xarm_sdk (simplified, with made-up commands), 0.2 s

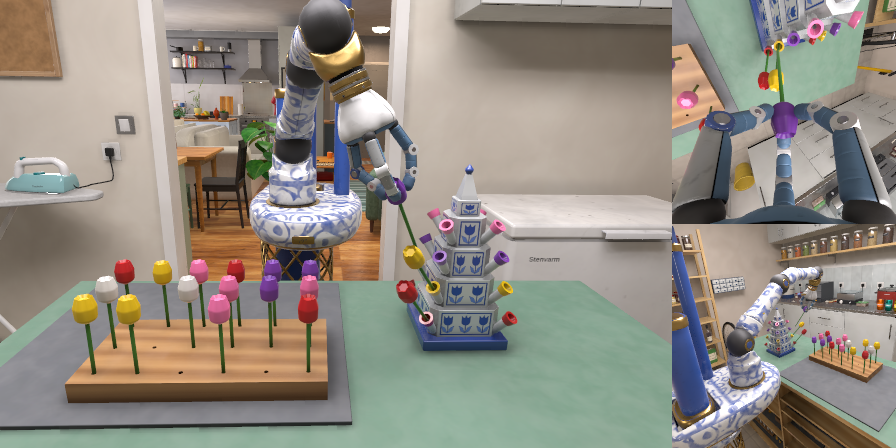R 662 198 323, 4 43 -90, 64 69 35, 27, tips 0 -22 146, 18 11 146, -19 11 146. Base. Camera 1293 88 452, -96 3 -28, 3 100 1
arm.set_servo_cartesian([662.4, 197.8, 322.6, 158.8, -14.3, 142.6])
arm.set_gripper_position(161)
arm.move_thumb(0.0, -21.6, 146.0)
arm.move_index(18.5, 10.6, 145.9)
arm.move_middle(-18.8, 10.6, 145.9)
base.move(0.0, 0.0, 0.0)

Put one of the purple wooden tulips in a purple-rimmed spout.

arm.set_servo_cartesian([661.7, 225.4, 315.6, 157.7, -17.8, 142.4])
arm.set_gripper_position(74)
arm.move_thumb(0.0, -14.3, 143.6)
arm.move_index(8.4, 4.5, 141.7)
arm.move_middle(-8.9, 5.5, 141.7)
base.move(-0.1, 0.0, 0.0)
